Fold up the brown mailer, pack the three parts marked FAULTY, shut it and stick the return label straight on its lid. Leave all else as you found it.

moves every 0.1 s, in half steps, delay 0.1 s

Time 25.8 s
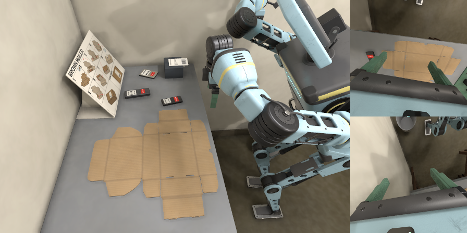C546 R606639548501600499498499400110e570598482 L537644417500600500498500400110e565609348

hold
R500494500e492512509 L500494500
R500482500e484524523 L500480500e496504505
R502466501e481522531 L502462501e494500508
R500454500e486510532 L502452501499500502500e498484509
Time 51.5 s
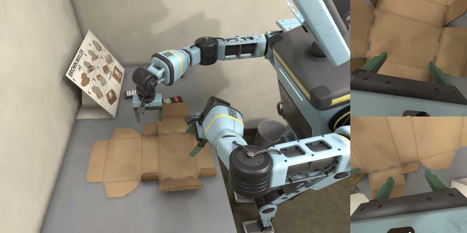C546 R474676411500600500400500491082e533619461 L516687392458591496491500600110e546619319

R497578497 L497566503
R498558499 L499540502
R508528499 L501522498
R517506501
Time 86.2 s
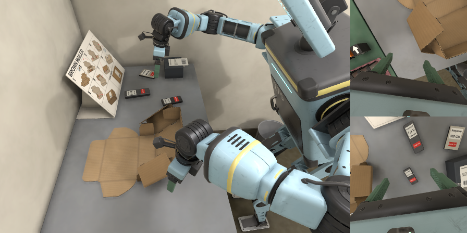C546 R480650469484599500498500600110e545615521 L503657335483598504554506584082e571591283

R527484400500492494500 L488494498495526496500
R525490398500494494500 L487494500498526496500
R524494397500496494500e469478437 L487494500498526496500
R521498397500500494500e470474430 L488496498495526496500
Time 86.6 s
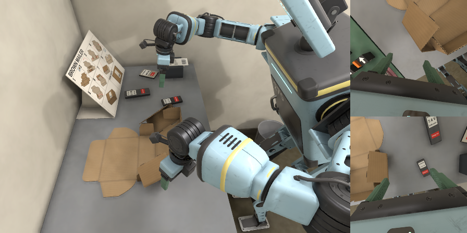C546 R486647446488599499492500600110e538613509 L500655335487599505570506571082e568591285

R520498399501500493500e474484426 L487496500495526496500
R520500399501500493500 L487494500498526496500
R518500398500500494500e480484415 L489496501498526496500
R517500396500500494500e486474415 L489496501497526497500
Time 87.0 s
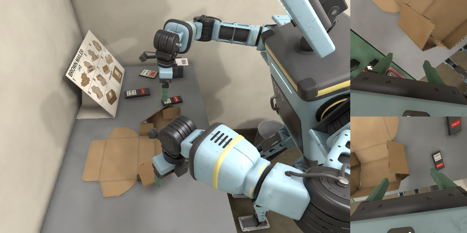C546 R491647421494600500492500600110e530608488 L497654335492600505585504553082e565592288

R514500397 L488494498495526496500
R511506397500500497500 L488494498495526496500
R510510398500500494500 L487492500497526497500
R510524404 L488496498498526496500
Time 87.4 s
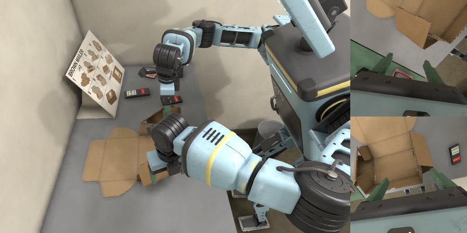C546 R494647401497600500492500600110e529605472 L495653335495600503593504537082e562592290

R508552426500500497500 L488496498497526495500
R505580454 L487496500495526496500
R500588482 L489494501497524497500
R498582496 L490494499497520497500
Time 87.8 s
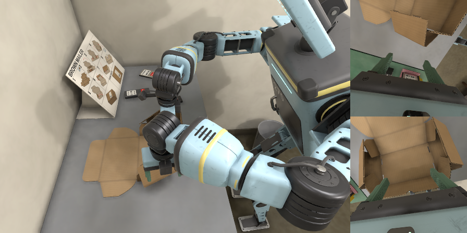C546 R495660387500600500492500600110e530610456 L492652335499600501598501517082e559592294

R500556500 L493496499498514499500
R500532500 L496500499498508499500
R500512500
L500500500
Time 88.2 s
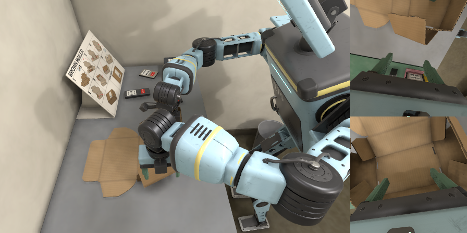C546 R495671386500600500492500600110e530617456 L491652335500600500600500508082e558592296

R499500502
hold
R500508500
R497544500
R494580500500498500500
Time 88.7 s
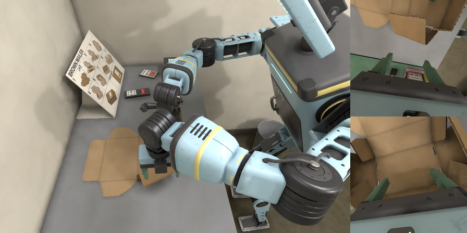C546 R495673386500600500492500600110e530620455 L491651335500600500600500508082e558592296

R497570500500498503500
R503538500501500508500
R508520499499500517500
R513518500498500524500
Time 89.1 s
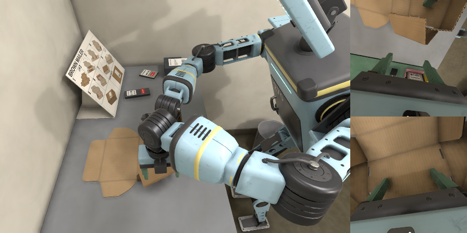C546 R495685386497600500492500600110e531624456 L491652335500600500600500508082e558592296

R513520503498500527500
R513520503498500527500 L498502506e496492507
R512522502498500527500 L486514535
R510522501498498527500 L476524566
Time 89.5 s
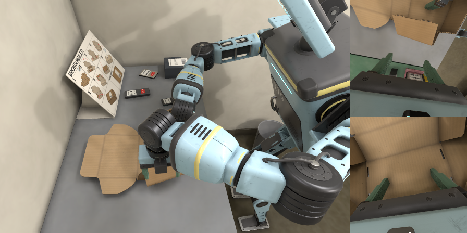C546 R498690387475597498492500600110e530626463 L490652336500600500600500508082e556592298

R507522501498498527500 L470530582
R507520501498500527500 L469528584
R507520501497500526500 L470528582
R504520501498500524500 L471528578
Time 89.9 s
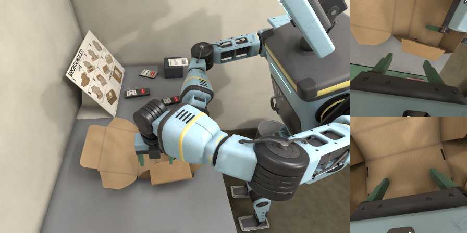C546 R500695387456590496492500600110e531629465 L484658354500600500600500508082e547596313

R502524501499500517500 L478540560
R501526498498500512500 L485552537
R500518500499500507500 L493542518
R500518500503500503500 L496524507
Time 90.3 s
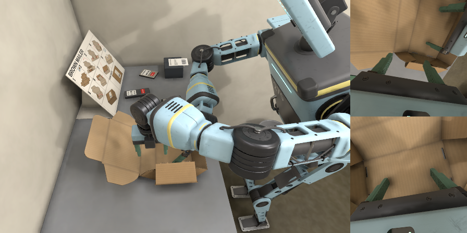C546 R501698387445583495492501600109e531631464 L480666365501600500600499508082e543600321

L496510502
hold
hold
hold
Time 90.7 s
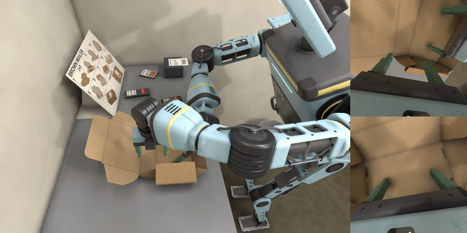C546 R501698387443582494492501600109e531632464 L480669366500600500600500508082e542602322

hold
hold
L497502497
L495502496
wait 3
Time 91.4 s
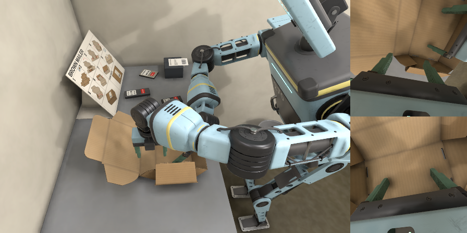C546 R501698387443582494492501600109e531632464 L480669366500600500600500508082e542602322

L493536489
L490564478e497528500
L494552464
L500520456
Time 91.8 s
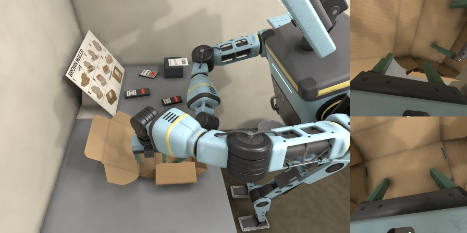C546 R501698387443582494492501600109e531632464 L479678363500600500600500508082e542606322

L512514461
L522516474
L526512488500500494500
L528504498502500488500
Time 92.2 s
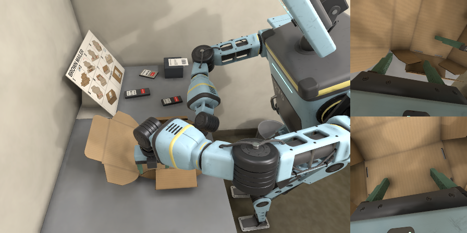C546 R501698387443582494492501600109e531631464 L482681355500600500600500508082e544607315

L533496504502500486500
L537490505502500486500
L540494505502500486500
L541498504501500483500
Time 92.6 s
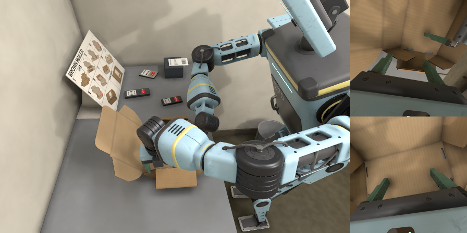C546 R501698387443582494492501600109e531631464 L490679356509600501599490508082e545606313

L539502504501500480500
L534504503501500480500
L530506504501500480500
L530512504502500479500
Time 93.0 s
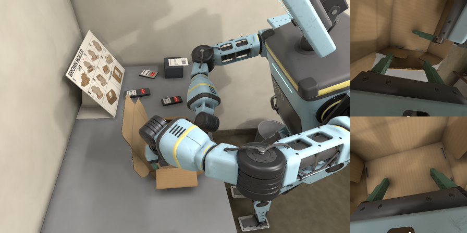C546 R501698387443582494492501600109e531631464 L497678357522598501597478508082e546606311

L516516503503500481500
R499518502503500497500 L504520501502500486500
L500522500
L501522498501502493500
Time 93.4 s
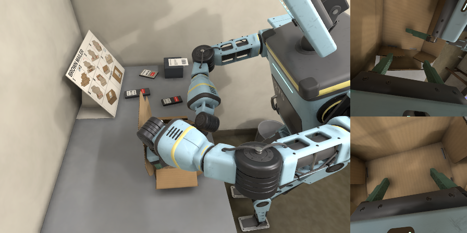C546 R501698387443582494492501600109e531632464 L500678357530595503595470509081e545608313

hold
hold
R526484506504500495460
R552450510502500494460e493468512
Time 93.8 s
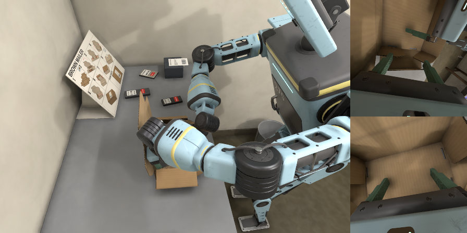C546 R502698387443582495492501600110e531632464 L500678357530595503595470508080e545608313

R566428503498500493460e491460511
R576434493495500491460e494470500
R584446481493500486460
R587456471491500482460
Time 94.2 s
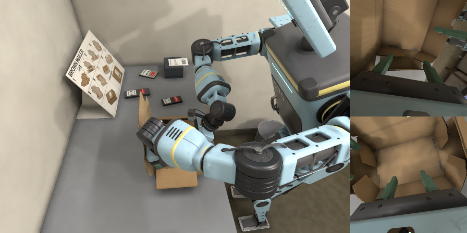C546 R520683386449586491491505600047e530625466 L500678357530595503595470508081e545608313

R592470462485498480460
R594486454481498479468
R586510447477498481500e509532474
R575530445472496484500
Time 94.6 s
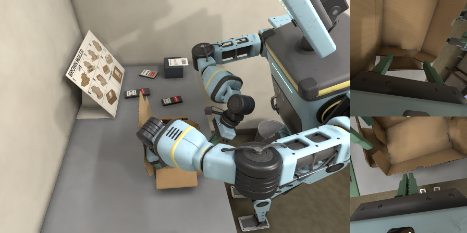C546 R541679377462590478492520598000e531629460 L500678357530595503595470508081e545608313

R547550451471498491500
R518560460474500497500
R503548474480500499500
R499526486487500500500
